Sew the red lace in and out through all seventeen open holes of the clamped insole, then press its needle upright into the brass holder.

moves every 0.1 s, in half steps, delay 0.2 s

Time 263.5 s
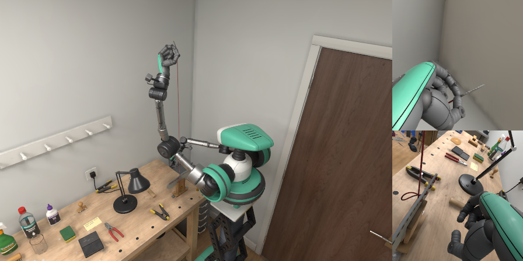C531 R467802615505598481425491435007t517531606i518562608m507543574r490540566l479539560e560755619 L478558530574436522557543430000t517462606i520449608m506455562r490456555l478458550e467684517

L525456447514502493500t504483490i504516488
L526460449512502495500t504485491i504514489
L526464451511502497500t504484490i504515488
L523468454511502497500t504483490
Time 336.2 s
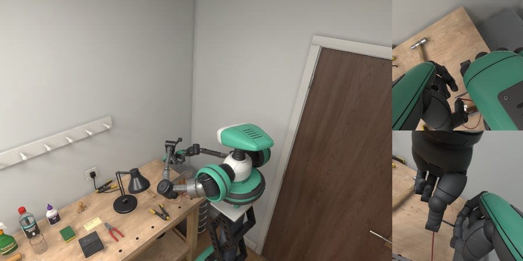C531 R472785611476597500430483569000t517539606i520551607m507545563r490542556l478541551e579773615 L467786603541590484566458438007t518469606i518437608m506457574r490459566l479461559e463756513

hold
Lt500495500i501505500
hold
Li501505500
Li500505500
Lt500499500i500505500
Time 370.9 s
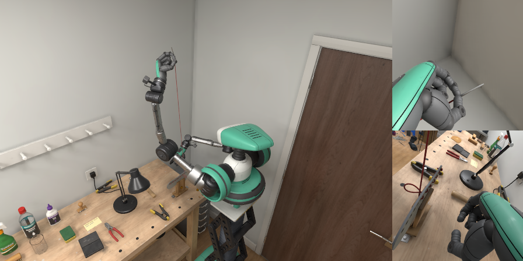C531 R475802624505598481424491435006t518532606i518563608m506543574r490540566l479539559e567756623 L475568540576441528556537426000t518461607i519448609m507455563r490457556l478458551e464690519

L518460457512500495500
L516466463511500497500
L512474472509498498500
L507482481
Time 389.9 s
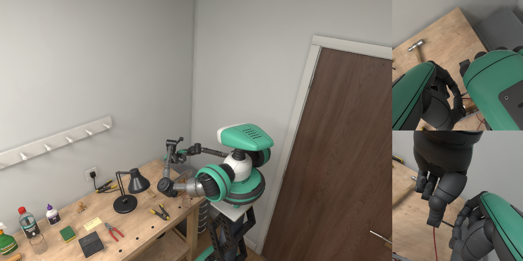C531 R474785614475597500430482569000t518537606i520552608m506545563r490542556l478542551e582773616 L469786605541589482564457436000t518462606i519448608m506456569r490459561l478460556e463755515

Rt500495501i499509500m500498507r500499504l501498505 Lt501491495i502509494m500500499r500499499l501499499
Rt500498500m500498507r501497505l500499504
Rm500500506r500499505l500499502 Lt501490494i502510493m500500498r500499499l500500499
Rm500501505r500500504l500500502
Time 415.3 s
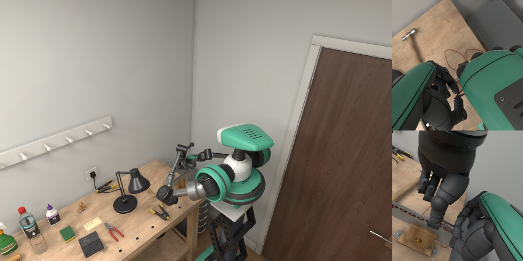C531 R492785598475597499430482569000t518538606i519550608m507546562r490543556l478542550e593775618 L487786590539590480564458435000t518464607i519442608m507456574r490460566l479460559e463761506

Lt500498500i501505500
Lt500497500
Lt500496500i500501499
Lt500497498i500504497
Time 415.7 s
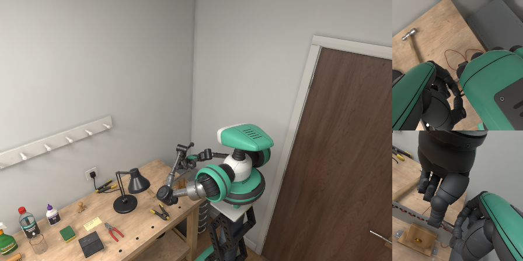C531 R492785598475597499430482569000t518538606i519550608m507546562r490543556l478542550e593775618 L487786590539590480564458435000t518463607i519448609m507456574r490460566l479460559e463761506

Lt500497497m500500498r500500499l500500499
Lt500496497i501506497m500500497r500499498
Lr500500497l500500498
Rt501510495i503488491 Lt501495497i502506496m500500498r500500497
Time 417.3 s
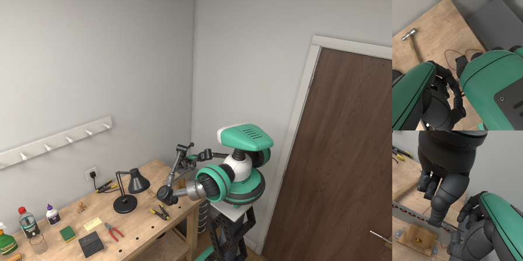C531 R492785598475597499430483569008t518530607i518563608m507543571r490540563l478540556e593775618 L487786590539590480564458435000t518462606i520449608m507456568r490459561l478459555e463761506

Rr500500502
R501498502r500500502l501500502 Lt502489494i502510493m500500499r500500499l501500499
R510496509 Lt502488494i502511492
R519492515 L500496500501500498500
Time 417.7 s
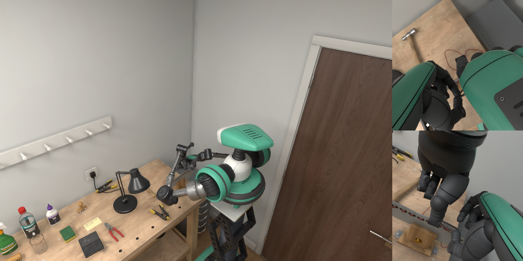C531 R492785598475597499430483569007t518532607i518563608m507544574r490540566l478540558e593775618 L487786590539590480564458435000t517462606i519449608m507456567r490459560l478459554e463761506

R528488526500496500500l500499501 L500482500503500495500t502487493i502512491m500500499r500499498l500500499e493492494
R530488535501490498500 L499464498509500490500
R524490542501482498500 L499438496515498483500t502486492i502513490m500499498
R514494541499474498500 L503418495519498476500
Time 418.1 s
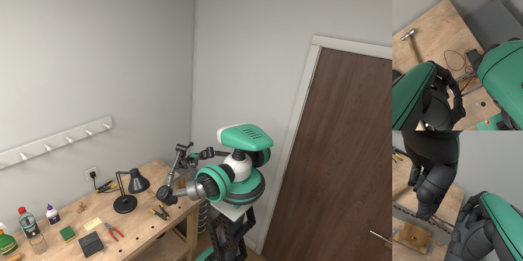C531 R497783603475597499428483567007t518532607i518563608m507544574r490540566l479539560e600772621 L486783590542589483562458434000t518462606i520449609m507456566r490458558l478459553e462760505

R504498538499466496500 L505402495522498473500t503485491i503514489r500500499l500499499
R496500538499464496500 L507394496524498471500
R490504537498462493500 L509390496524500471500t503484490i503515488m500500499r500499499
R484508535496462493500 L512388495524502473500
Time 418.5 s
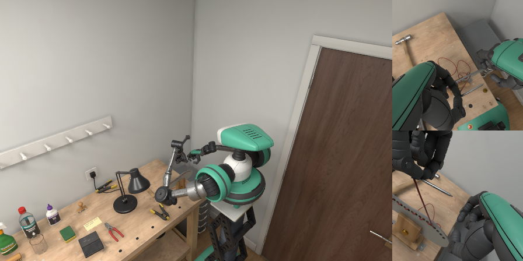C531 R499783610479598494416485552007t518532607i518563608m507544574r490540566l478539560e607767624 L488766590556583495557457429000t517462606i519449609m507455565r490458558l478459552e461759503

R480510534496462493500 L510388494526502474500t503483489i504516487m500500499r500499499l500500499
R479512532495462495500 L508388492525500476500
R478514529495462495500 L506388491525500476500
R478514527495462495500 L502388492525500476500
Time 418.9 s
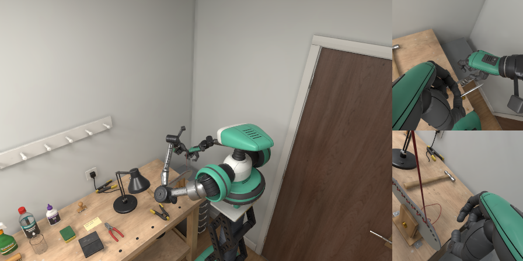C531 R495785618488598486403491524007t518532607i518563608m507544574r490540566l478539560e607761629 L491740589572569510548462421000t517462606i519449609m507455564r490457556l478458551e460757504

R478516527497462497500 L496390491525498478500
R479518525498462499500 L494388490527496478500
R478520521498462499500 L493390488527496478500
R477522517499460502500 L493390486527498478500
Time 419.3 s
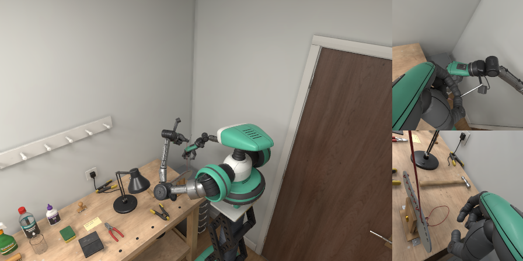C531 R491789624495598481400494497007t518532607i518563608m507544574r490540566l478539560e600760630 L491716588581554523544470415000t517462606i519449609m507455563r490457556l478459551e459753507

R477524510501460504500 L492390483526498480500
R477528508501462504500 L490388483526498480500
R477528508501462504500 L490390483526498480500
R477530508501462504500 L488390482526498480500
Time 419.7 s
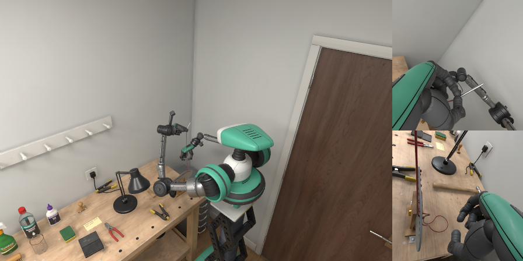C531 R486794626499598479405492470007t518532607i518563608m507544574r490540566l478539560e590760629 L489692585587537533542480411000t517462606i519449609m507455563r490457556l478459551e458748512

R477528508503462503500 L482392481526496482500
R478526506503464503500 L479392480526496482500
R481522503501468502500 L477394479526496482500
R487516503500476500500 L477394477526494482500
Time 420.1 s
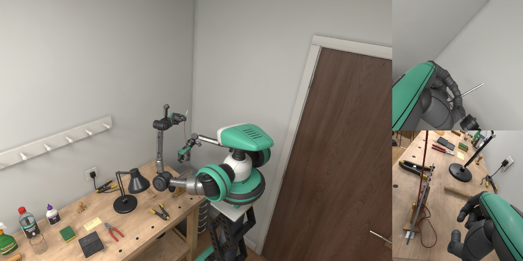C531 R482799628502598480415491448007t518532607i518563608m507544574r490540566l478539560e581760627 L486672582590521539542489410000t517462606i519449608m507455563r490457556l478459551e457742515

R493510502501486498500 L478394473526494482500
R498504501502494501500 L481394472525496484500
R499500502502498501500 L482394468527496485500
L484394467527496485500e505454520
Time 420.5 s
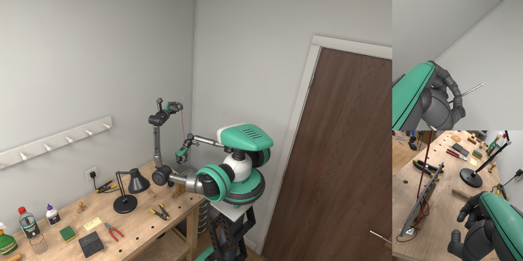C531 R479802628504598481424491435007t518532607i518563608m507544574r490540566l478539560e570757624 L481646577590500544544502410000t517462606i519449608m507455563r490457556l478459551e456731518

R500500500 L485396463525496484500e504450516
L485396463525498484500
L486398461525498484500
L486396459526500482500
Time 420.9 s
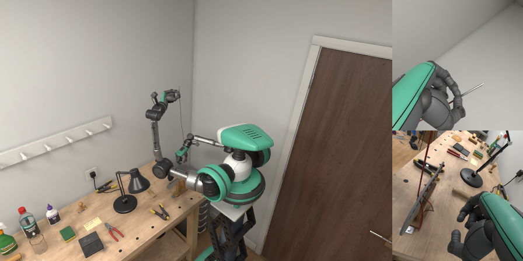C531 R479803628504598481424491435007t518532607i518563608m507544574r490540566l478539560e570757624 L477624570588483544547513413000t517462606i519449608m507455563r490457556l478459551e457721521

L487398457526500482500
L489398456526500482500
L492400452526500482500
L493402448526498482500
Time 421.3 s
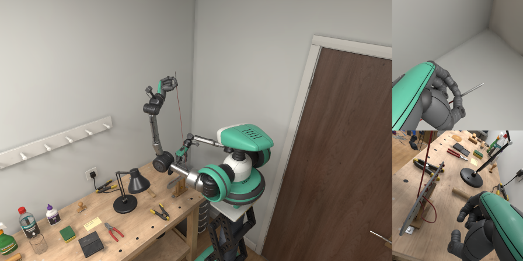C531 R479802628504598481424491435007t518532607i518563608m507544574r490540566l478539560e570757624 L474602561585465540549523416000t517462606i519449608m507455563r490457556l478459551e459709522

L494404445525498484500
L499406442523498483500
L506412441523498485500
L509422444520498489500
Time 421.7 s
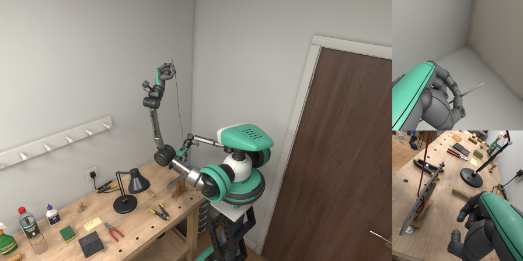C531 R479802628504598481424491435007t518532607i518563608m507544574r490540566l478539560e570757624 L473581549580449533553532421000t517462606i519449608m507455563r490457556l478459551e462698521

L512434449517498492500
L514448456514498493500
L511462466512498495500
L509474475507500496500
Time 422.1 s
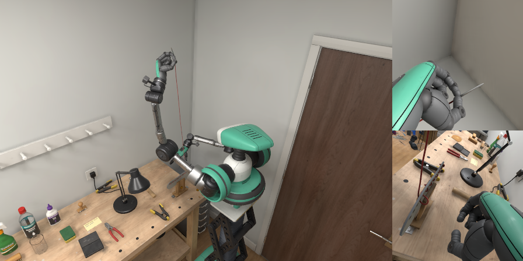C531 R479802628504598481424491435007t518532607i518563608m507544574r490540566l478539560e570757624 L475567538576441527556538426000t517462606i519449608m507455563r490457556l478459551e465689518

L504484486505500497500
L502492494
hold
hold
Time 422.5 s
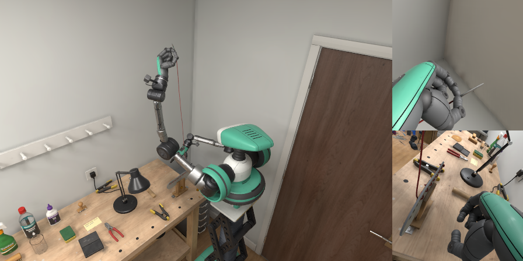C531 R479802628504598481424491435007t518532607i518563608m507544574r490540566l478539560e570757624 L476563535575439525557540428000t517462606i519449608m507455563r490457556l478459551e466686518

hold
hold
hold
hold
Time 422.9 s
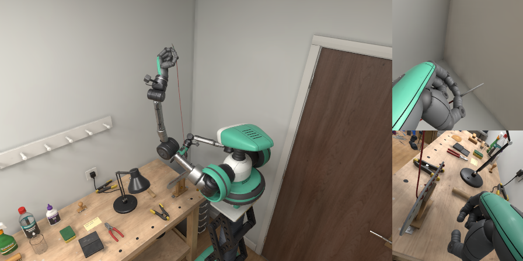C531 R479802628504598481424491435007t518532607i518563608m507544574r490540566l478539560e570757624 L476563535575439525557540428000t517462606i519449608m507455563r490457556l478459551e466686518

L498508506498500501500
L496518515495500503500
L491538533491500504500
L487556546486502507500
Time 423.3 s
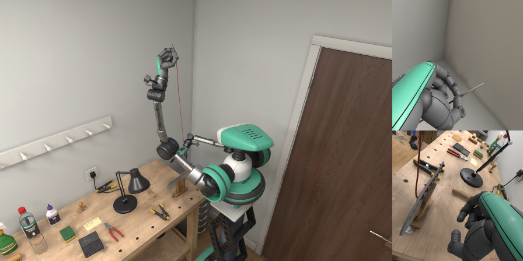C531 R479802628504598481424491435007t518532607i518563608m507544574r490540566l478539560e570757624 L476564536575439525556540427000t517462606i519449608m507455563r490457556l478459551e465687518

L486574560481502509500
L489584563478502511500
L496590561476502512500
L503592557475502516500
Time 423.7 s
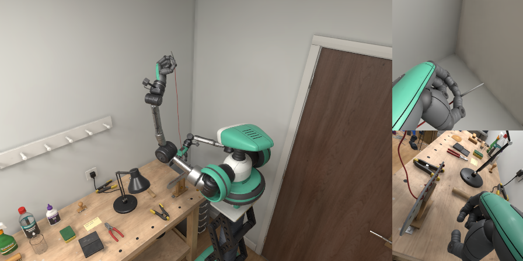C531 R479802628504598481424491435007t518532607i518563608m507544574r490540566l478539560e570757624 L473579548579447532554533422000t517462606i519449608m507455563r490457556l478459551e462697521

L508596554474502518500
L509598550475502516500
L510600546475500514500
L511600544472500511500
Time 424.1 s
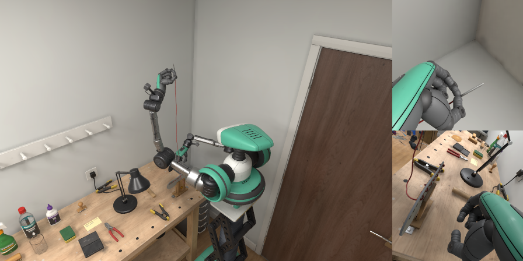C531 R479802628504598481424491435007t518532607i518563608m507544574r490540566l478539560e570757624 L474597558583460538550525417000t517462606i519449608m507455563r490457556l478459551e460706522

L514602541469500506500
L516602540468498502500
L517604538468498497500
L517604536466498497500
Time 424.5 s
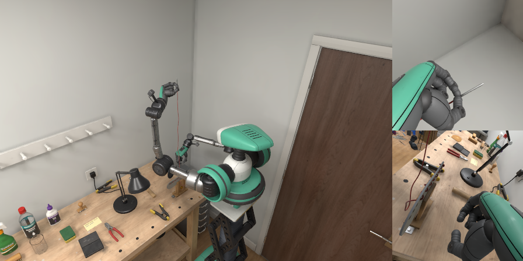C531 R479802628504598481424491435007t518532607i518563608m507544574r490540566l478539560e570757624 L477619568585473545549511414000t517462606i519449608m507455563r490457556l478459551e457718521

L518604534464498496500
L518604532464498496500
L521606529464498496500
L524606525464498496500
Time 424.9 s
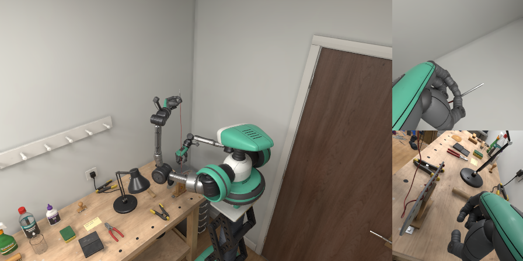C531 R479802628504598481424491435007t518532607i518563608m507544574r490540566l478539560e570757624 L481644576583483553551485415000t517462606i519449608m507455563r490457556l478459551e456733517

L525606523464496496500
L526606519464496496500
L524608517464498496500
L521608516464498496500
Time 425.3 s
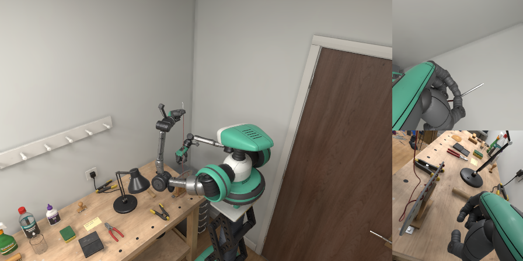C531 R479802628504598481424491435007t518532607i518563608m507544574r490540566l478539560e570757624 L486667581581494558552462423000t517462606i519449608m507455563r490457556l478459551e456743512

L517608515464496496500
L515608512464496494500e510536478
L516610509464498494500e513538476
L517610505466498495500e513538475
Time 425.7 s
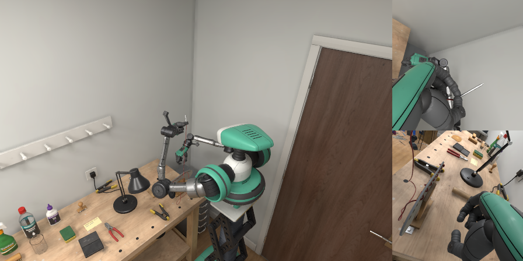C531 R479802628504598481424491435007t518532607i518563608m507544574r490540566l478539560e570757624 L489687584580505560552445435000t517462606i519449608m507455563r490457556l478459551e457749507

L518610501466496495500
L519610499466496495500
L519610497468498495500
L519612497469498494500
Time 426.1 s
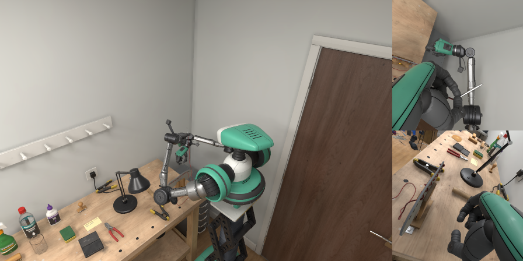C531 R479803628504598481424491435007t518532607i518563608m507544574r490540566l478539560e570757624 L493711585579516559550428452000t517462606i519449608m507455563r490457556l478459551e460757502

L519612499469498494500
L519610499469498494500
L519610499471496494500
L521610499471494492500
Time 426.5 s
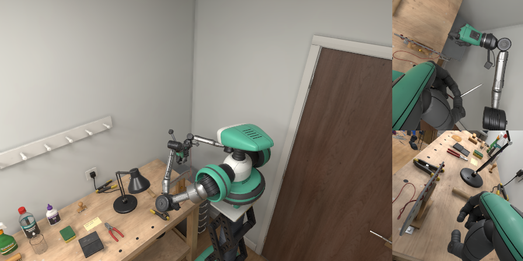C531 R479802628504598481424491435007t518532607i518563608m507544574r490540566l478539560e570757624 L497734584579525556547417470000t517462606i519449608m507455563r490457556l478459551e463764494

R504502493500498500500 L522612504473490491500
R507506483500496500500 L523610508477486492500
R512510470500494500500 L525610513481480493500
R516514463500494500500 L526610517482474491500
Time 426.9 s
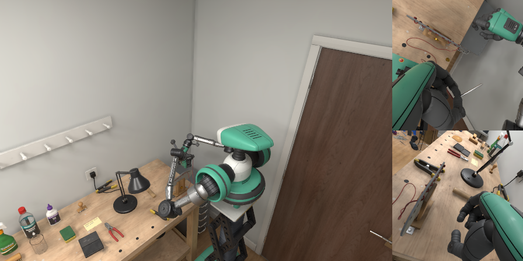C531 R480803627505598481425491434007t518532607i518563608m507544574r490540566l478539560e571758624 L502761585577531555542410491000t517462606i519449608m507455563r490457556l478459551e469772487

R518518455500492500500e525516500 L528610520484468491500t504484490m500500499
R521516454500492500500 L526608519484468491500
R522514458498492499500 L524604519484468491500
R520510466 L521598520486472492500
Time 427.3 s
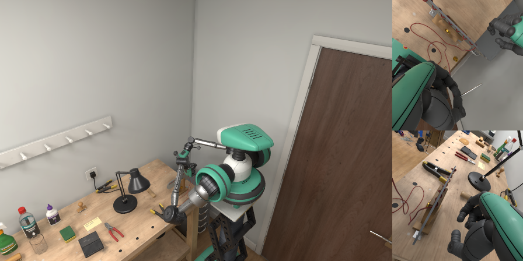C531 R483806620505598482428491431007t518532607i518563608m507544574r490540566l478539560e574761624 L506781589569533565537407508000t518462606i519449608m507455563r490457556l478459551e475777484

R515506475 L516586519487478494500
R510502484 L508572517491484495500
R506500491500498500500 L501552513494490498500
L494534507
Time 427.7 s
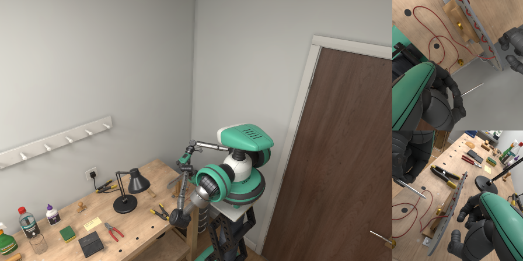C531 R487808613506598481430491429007t518532607i518563608m507544574r490540566l478539560e579764624 L510800593559536573529407523000t518462606i519449608m507455563r490457556l478459551e483783483

L495518505
L496508501
L500502500
L500500500
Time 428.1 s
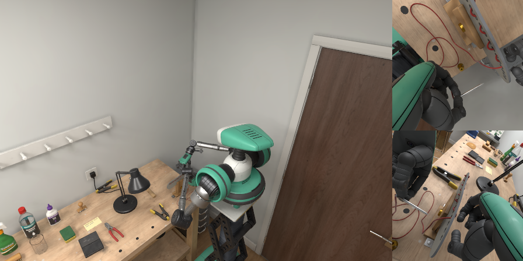C531 R487808612506598482431491429007t518532607i518563608m507544574r490540566l478539560e580764624 L509807595556537574528407525000t518462606i519449608m507455563r490457556l478459551e485785484

hold
hold
L497500503502500501500
L494500507502498501500
R502500501500502500500 L487498511503496503500
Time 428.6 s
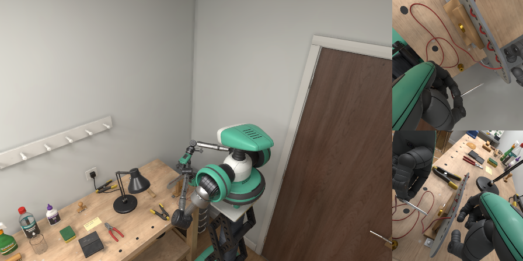C531 R487808612506598482431491429007t518532607i518563608m507544574r490540566l478539560e580764624 L509807595556537574528407525000t518462606i519449608m507455563r490457556l478459551e485785484

L483498516503494503500
L480498521505494505500
L480500521
L481500518501496502500
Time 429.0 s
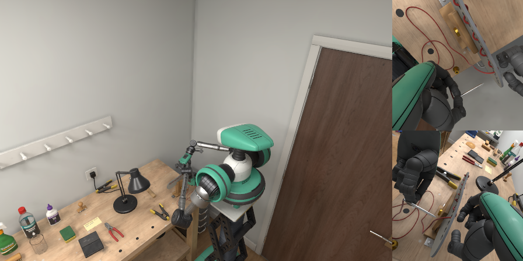C531 R487808613506598482430491429007t518532607i518563608m507544574r490540566l478539560e580764624 L505807598553536577529407524000t518462606i519449608m507455563r490457556l478459551e485785485

L484500514502498501500
L486500513
L486498513
L483498516
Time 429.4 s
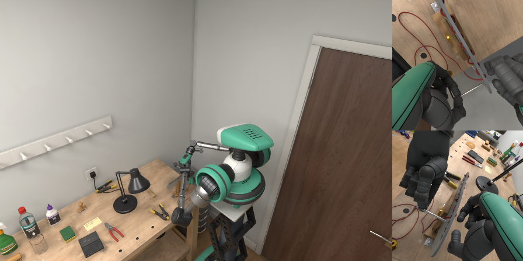C531 R487808613506598482430491429007t518532607i518563608m507544574r490540566l478539560e580764624 L502807602552536578530407523000t518462606i519449608m507455563r490457556l478459551e485785488

L480500520
L480500520
L483498516
L489498511
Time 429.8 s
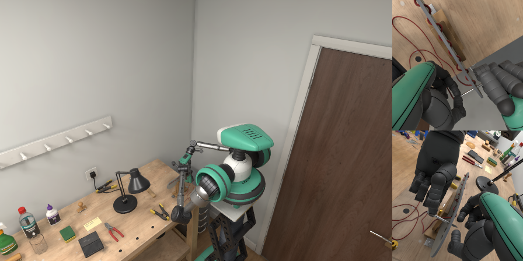C531 R487808613506598482430491429007t518532607i518563608m507544574r490540566l478539560e580764624 L499807605552536578530407523000t518462606i519449608m507455563r490457556l478459551e484784490

Lt502483489
L498500501
hold
L500500500
